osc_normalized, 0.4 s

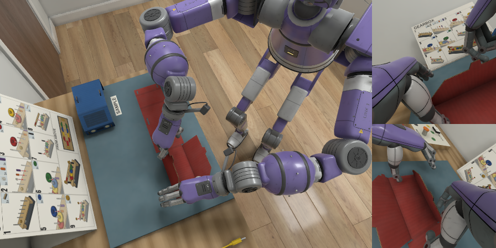R 574 -134 870, -13 -1 -99, 99 5 -13, 33, tips 15 13 109, 15 79 110, 6 43 74, -10 40 66. L 673 -33 846, 22 -43 -87, -77 48 -43, 93, tips 16 2 124, 21 -106 124, 4 -106 125, -13 -107 122. Base. Camera 825 125 1671, -37 -30 -88, -60 80 -2

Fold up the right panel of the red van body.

[-0.117, 0.078, -0.123, -0.009, 0.164, -0.003, 0.31, 0.000, 0.000, 0.000, 0.000, 0.000, 0.000, 0.000, 0.000, 0.000, 0.000, 0.000, 0.000, 0.000, 0.000, 0.000, 0.000, 0.000, 0.000, -1.00, 0.000, 0.000, 0.000, 0.000, 0.000, 0.000, 0.000, 0.000, 0.000, 0.000, 0.000, 0.000, 0.000, 0.000, 0.000]
